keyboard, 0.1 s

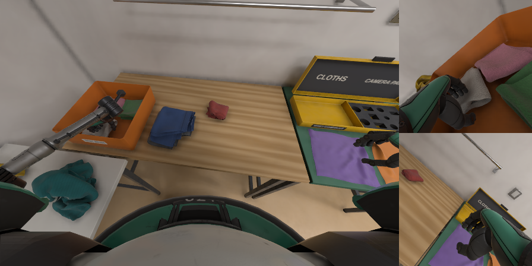R 505 374 173, 0 97 25, 0 -25 97, 35, tips 15 22 124, 21 72 126, 4 72 125, -12 72 122, -28 74 109. L -455 532 379, -17 99 2, 97 17 -15, 50, tips 15 -14 124, 21 -79 125, 4 -79 125, -13 -80 121, -28 -82 109. Base. Head 0 54. Camera 572, 0 84 54, 100 0 0

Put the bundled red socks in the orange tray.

L> d1
